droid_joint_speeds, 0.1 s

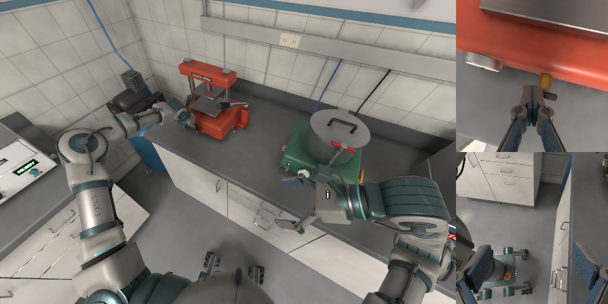R joints 85 42 -27 133 -65 86 12, 304 -70 1182, 8 77 -64, 100 -9 2, 96. L joints -51 141 42 77 103 -46 -152, 700 344 984, 53 3 -85, -6 -99 -8, 0. Torso joints 284. Base. Camera 121 19 1580, 60 14 -79, 24 -97 0

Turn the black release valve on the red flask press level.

[-0.03, 0.01, 0.01, 0.01, 0.00, -0.01, -0.01, 0.00, 0.06, 0.10, -0.07, 0.25, -0.14, 0.06, 0.38, 1.00, 0.006, 0.000, 0.000, 0.00]
